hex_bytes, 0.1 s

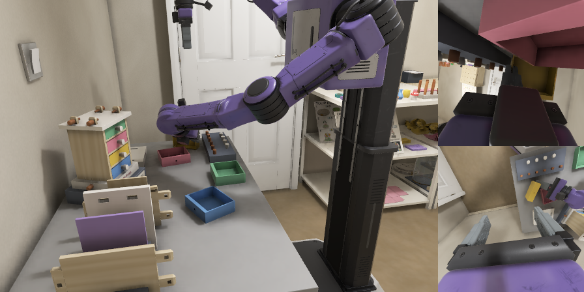R -123 61 1220, 0 100 0, 14 0 -99, 94. L -97 382 1072, 29 58 77, -94 0 35, 2. Base. Camera 428, -1 36 93, 100 3 0

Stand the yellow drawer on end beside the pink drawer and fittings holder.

800800800800800800000800800800800800800D69800800800
